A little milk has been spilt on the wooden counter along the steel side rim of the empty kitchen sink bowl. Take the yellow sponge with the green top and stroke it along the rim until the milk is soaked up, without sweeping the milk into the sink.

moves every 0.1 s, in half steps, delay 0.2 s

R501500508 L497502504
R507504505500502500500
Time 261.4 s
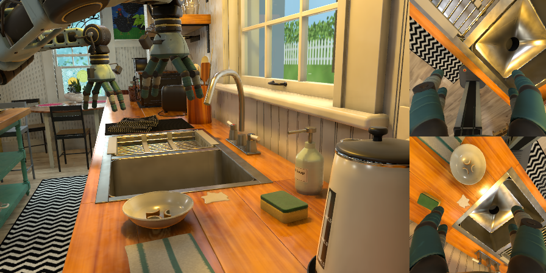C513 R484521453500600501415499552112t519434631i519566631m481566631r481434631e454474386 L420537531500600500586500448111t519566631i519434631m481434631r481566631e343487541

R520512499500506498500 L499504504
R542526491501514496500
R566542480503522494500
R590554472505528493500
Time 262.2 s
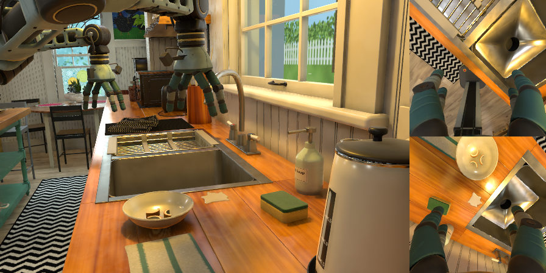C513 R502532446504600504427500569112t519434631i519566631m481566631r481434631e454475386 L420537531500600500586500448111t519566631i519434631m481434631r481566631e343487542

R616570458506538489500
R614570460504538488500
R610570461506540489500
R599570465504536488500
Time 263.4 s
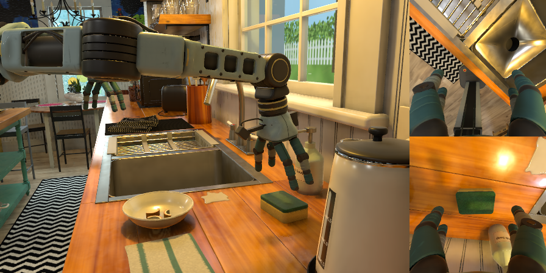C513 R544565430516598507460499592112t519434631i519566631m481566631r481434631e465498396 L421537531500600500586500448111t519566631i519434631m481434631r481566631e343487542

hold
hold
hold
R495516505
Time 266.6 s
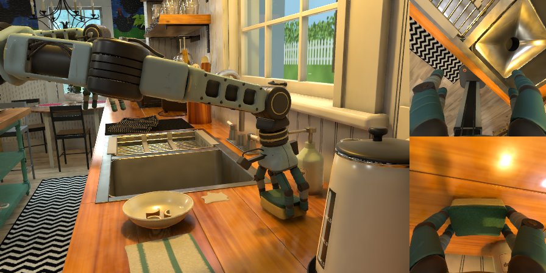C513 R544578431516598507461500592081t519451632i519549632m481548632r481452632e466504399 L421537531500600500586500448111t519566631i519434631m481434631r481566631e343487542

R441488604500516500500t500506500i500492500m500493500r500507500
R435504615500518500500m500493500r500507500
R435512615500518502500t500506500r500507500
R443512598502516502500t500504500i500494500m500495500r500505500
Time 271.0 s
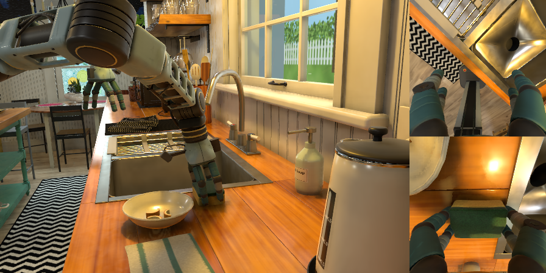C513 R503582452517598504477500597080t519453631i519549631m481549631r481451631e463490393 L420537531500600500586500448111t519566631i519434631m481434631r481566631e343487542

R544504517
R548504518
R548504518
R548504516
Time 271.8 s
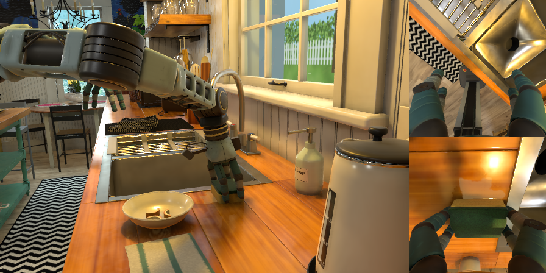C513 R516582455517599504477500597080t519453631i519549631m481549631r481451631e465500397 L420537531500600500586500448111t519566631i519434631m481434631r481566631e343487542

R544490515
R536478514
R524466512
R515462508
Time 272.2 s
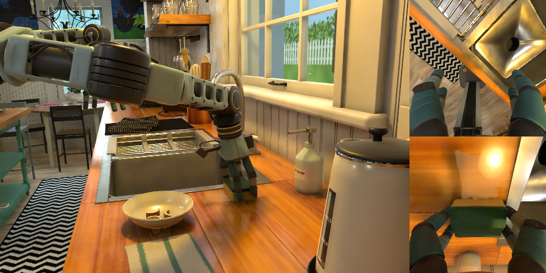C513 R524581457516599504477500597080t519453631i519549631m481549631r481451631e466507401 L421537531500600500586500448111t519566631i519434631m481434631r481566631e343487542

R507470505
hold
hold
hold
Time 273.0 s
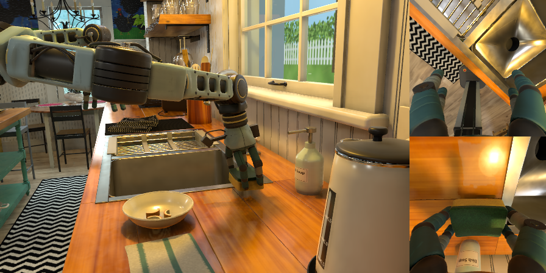C513 R527575458517598504477500597080t519453631i519549631m481549631r481451631e467508402 L421537531500600500586500448111t519566631i519434631m481434631r481566631e343487542

R538498441500488500500
R549496423500486500500
R555496412498484500500
R558496406498482500500
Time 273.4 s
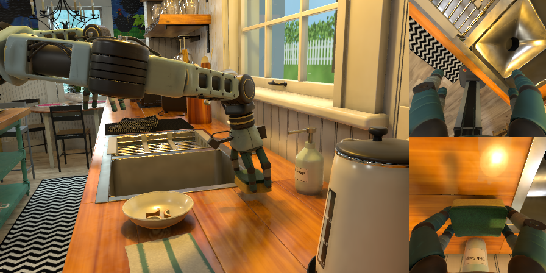C513 R531575451517598505472500596080t519453631i519549631m481549631r481451631e466505400 L420537531500600500586500448111t519566631i519434631m481434631r481566631e343487542

R558500408498482500500
R547518425500486500500
R533536445500490500500
R517544468
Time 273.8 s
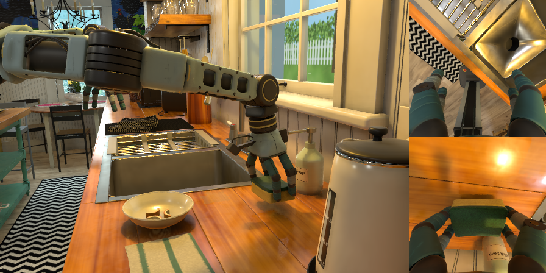C513 R542574434516598507462500592080t519453631i519549631m481549631r481451631e466503398 L420537531500600500586500448111t519566631i519434631m481434631r481566631e343487542

R507542485
R500530498
hold
hold
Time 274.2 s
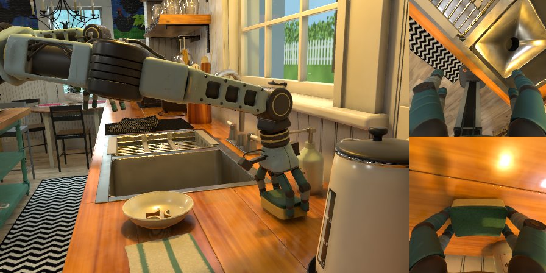C513 R545581429515599507460499591080t519453631i519549631m481549631r481451631e466506400 L421537531500600500586500448111t519566631i519434631m481434631r481566631e343487542

hold
hold
Rt500500501i500498501m500498501r500501501
Rt500493501i500505501m500505501r500495501
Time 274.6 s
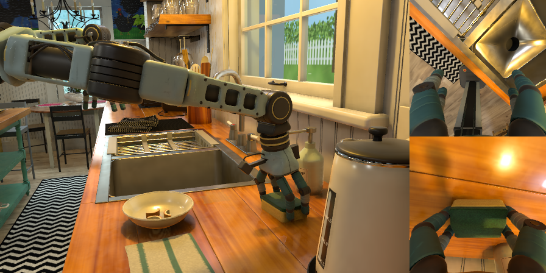C513 R545582429516598507460500591080t519453631i519549631m481549631r481451631e466507401 L420537531500600500586500448111t519566631i519434631m481434631r481566631e343487542

Rt500486501i500512501m500512501r500488501
Rt500486500i500513500m500513500r500487500
Rt500490499i500510499m500510499r500489499
Ri500505499r500495499
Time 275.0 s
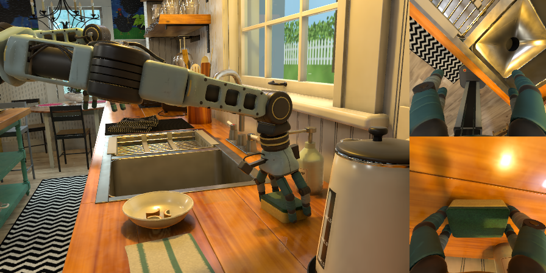C513 R545582429516598507460500592104t519440632i519560632m481559632r481441632e466507401 L420537531500600500586500448111t519566631i519434631m481434631r481566631e343487542

R495490503
R495476503
R495450503
R491424505
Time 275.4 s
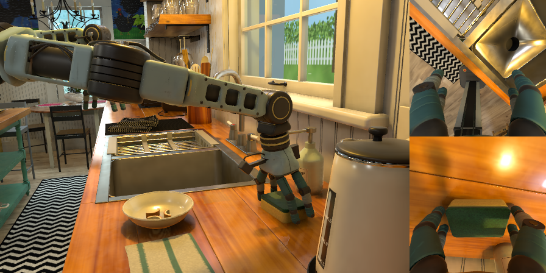C513 R545580429516598507460500592112t519436631i519564631m481564631r481436631e466506400 L421537531500600500586500448111t519566631i519434631m481434631r481566631e343487542

R479402503
R457392503
R435392502e469388452
R416398503e455386450
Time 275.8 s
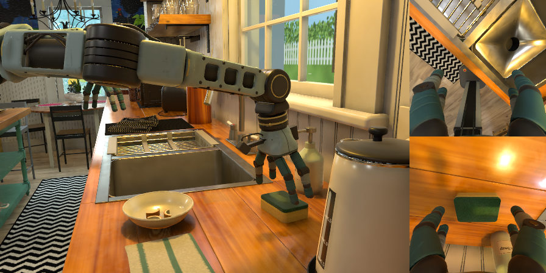C513 R542566429517598507460500592112t519436631i519564631m481564631r481436631e465496395 L421537531500600500586500448111t519566631i519434631m481434631r481566631e343487542

R417416501
R431438501
R453462500
R475482502
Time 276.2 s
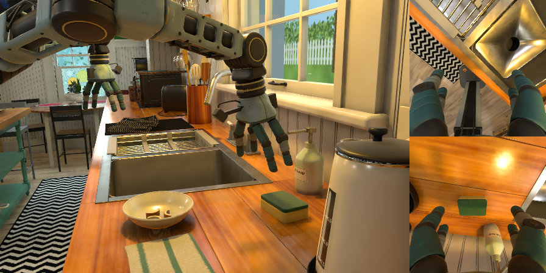C513 R531552429517598507460501592112t519436631i519564631m481564631r481436631e459481389 L420537531500600500586500448111t519566631i519434631m481434631r481566631e343487542

hold
hold
R497500506
hold
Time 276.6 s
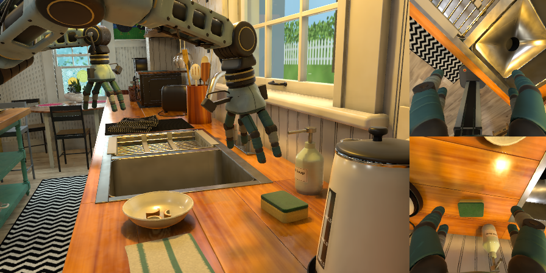C513 R527549429516598507460500592112t519436631i519564631m481564631r481436631e455475387 L421537531500600500586500448111t519566631i519434631m481434631r481566631e343487541

hold
hold
hold
R499500506
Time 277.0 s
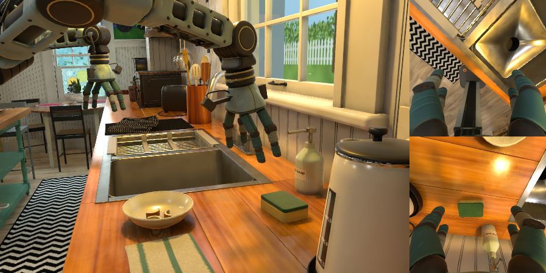C513 R527549429516598507460500592112t519436631i519564631m481564631r481436631e455475387 L420537531500600500586500448111t519566631i519434631m481434631r481566631e343487542

hold
hold
hold
R499502506
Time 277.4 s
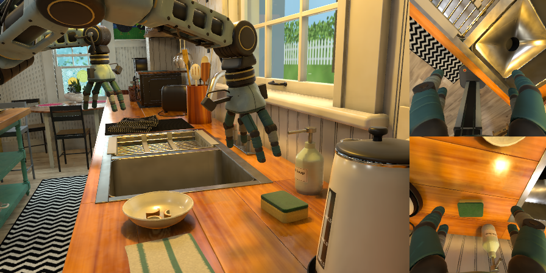C513 R527548429516598507460500592112t519436631i519564631m481564631r481436631e455475387 L420537531500600500586500448111t519566631i519434631m481434631r481566631e343487542

hold
hold
hold
hold
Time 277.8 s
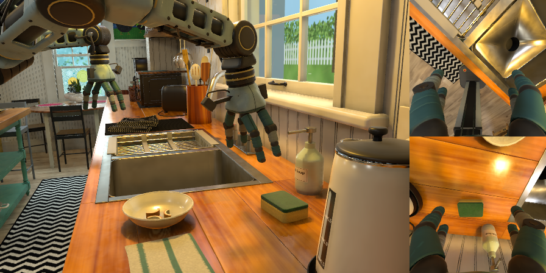C513 R527548429516598507460500592112t519436631i519564631m481564631r481436631e455475387 L420537531500600500586500448111t519566631i519434631m481434631r481566631e343487542

hold
hold
hold
hold
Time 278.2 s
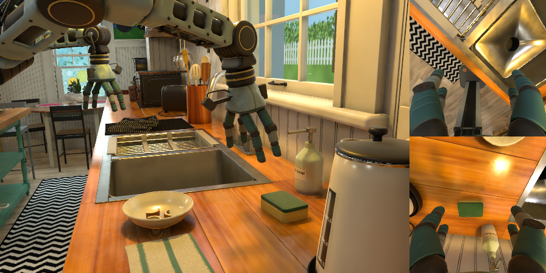C513 R527548429516598507460500592112t519436631i519564631m481564631r481436631e455475387 L420537531500600500586500448111t519566631i519434631m481434631r481566631e343487542

hold
hold
hold
hold
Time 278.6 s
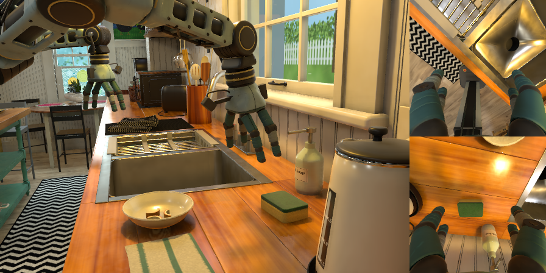C513 R527548429516598507460500592112t519436631i519564631m481564631r481436631e455475387 L420537531500600500586500448111t519566631i519434631m481434631r481566631e343487542

done
